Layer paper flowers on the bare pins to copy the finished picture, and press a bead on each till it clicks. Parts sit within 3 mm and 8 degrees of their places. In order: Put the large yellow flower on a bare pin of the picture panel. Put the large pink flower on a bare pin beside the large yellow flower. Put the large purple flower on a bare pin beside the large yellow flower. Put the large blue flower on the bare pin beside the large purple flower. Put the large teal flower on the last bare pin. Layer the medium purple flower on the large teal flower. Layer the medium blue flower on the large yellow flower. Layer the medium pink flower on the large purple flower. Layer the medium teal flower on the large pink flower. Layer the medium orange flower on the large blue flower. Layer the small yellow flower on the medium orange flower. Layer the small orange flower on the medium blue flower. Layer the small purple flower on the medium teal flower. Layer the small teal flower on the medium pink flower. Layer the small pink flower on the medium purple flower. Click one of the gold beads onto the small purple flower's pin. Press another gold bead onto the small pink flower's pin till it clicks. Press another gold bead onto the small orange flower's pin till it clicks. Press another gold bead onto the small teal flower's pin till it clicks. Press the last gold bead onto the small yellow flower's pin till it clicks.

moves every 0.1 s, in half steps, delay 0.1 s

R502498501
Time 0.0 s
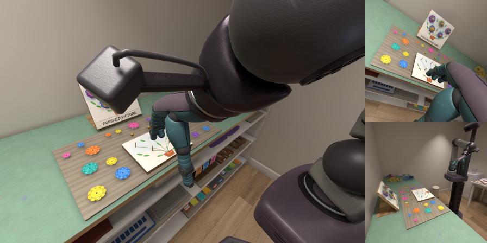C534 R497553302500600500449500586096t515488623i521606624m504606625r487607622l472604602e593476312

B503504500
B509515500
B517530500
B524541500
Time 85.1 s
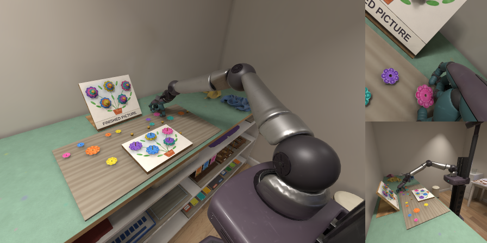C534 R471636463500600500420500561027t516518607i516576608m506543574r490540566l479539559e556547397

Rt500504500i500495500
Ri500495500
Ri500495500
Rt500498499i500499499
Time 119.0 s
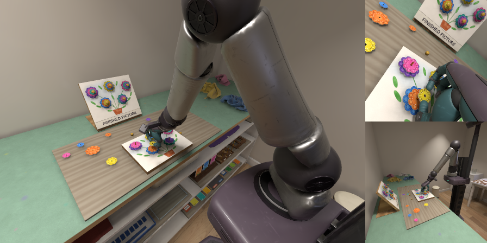C534 R477623383500600500435500576012t517528607i517565608m506545563r490543556l478542551e510499316

R503510499
R502510501
R503510499
R503512499
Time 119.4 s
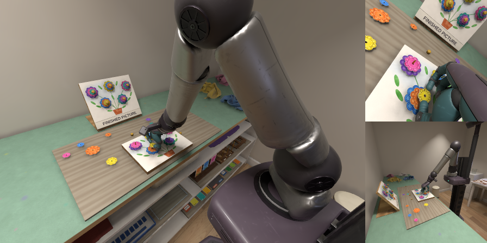C534 R477625383500600500435500576012t518528607i518565608m506545563r490543556l478542551e508500316

R503512499
R503512499
R503508499
R503506499
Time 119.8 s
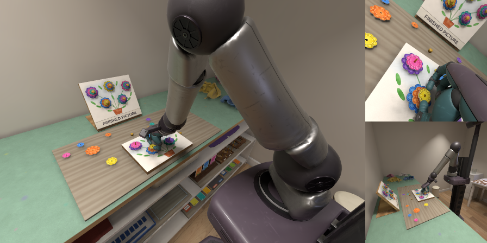C534 R477627383500600500435500576012t518528607i518565608m506545563r490543556l478542551e506503316

hold
hold
R503500499
hold
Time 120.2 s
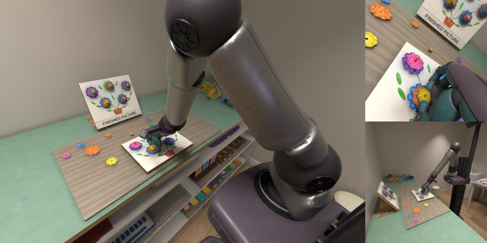C534 R477628383500600500435500576012t518528607i518565608m506545563r490543556l478542551e505503316

hold
R503498499t500502499i501496499
R503492499t500500501i500499500
R502480501t500498500i500502500e516484498
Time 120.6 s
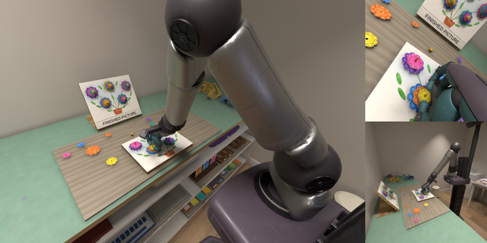C534 R477627383500600500435500576012t518528607i518564608m506545563r490543556l478542551e506503316

R499466502t499495500i499505500e530472502
R486464507t499494499i499508499m500499503r500499502l500499501
R468470514m500499507r500496503l501497503
R438482528500498500500m500498507r500499505l501498505
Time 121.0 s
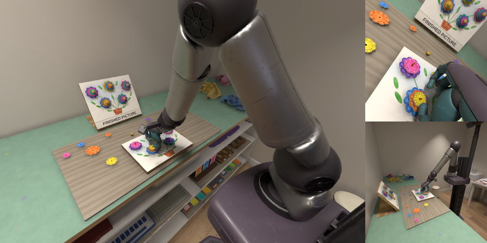C534 R475623384500600500435500576020t517522607i517570608m506544564r490542557l478541551e509500316

R413492539500496500500m500499507r500499504
R397496547500494500500m500500505r500501505l500500502
R390498548500494500500r500499505l500500502
R386496551
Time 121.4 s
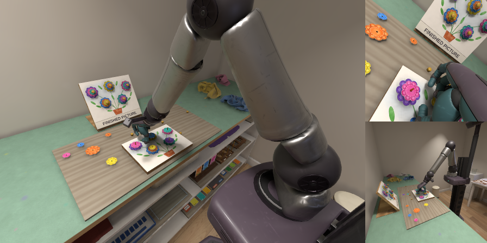C534 R460622390500600500433501574021t517521606i517572607m506543573r490541563l478539556e513499328

R384494550502496501500m500500501
R384494550501496503500r500500501l500500502
R385496548501494503500
R388496547499494502500
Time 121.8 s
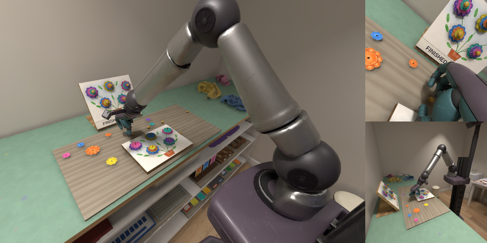C534 R440622399501600500431500573021t517521606i517572607m506543574r490540566l478539558e516505349

R396498544l501500501
R417504536499496502500
R441510526
R468518514
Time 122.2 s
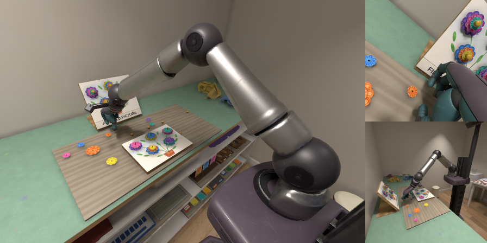C534 R422622407501600499429501571021t517521606i517572607m506543574r490540566l479539559e512521362

R487522505
R496520498
R501514498
hold
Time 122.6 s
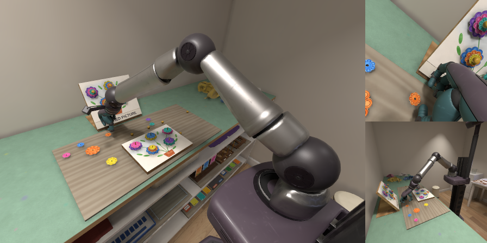C534 R419626408500600500429500570021t517521606i517572607m506543574r490540566l479539559e510525363

hold
hold
R503510499e498512506
R503522499e495518507
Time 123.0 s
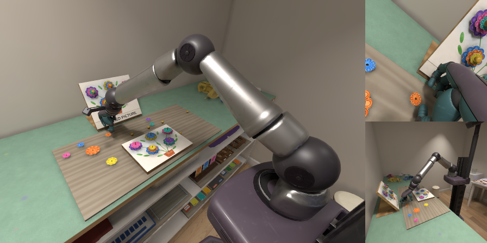C534 R419627408500600500429500570021t517521606i517572607m506543574r490540566l479539559e509525363

R502532501
R502532501
R502530501
R503530499
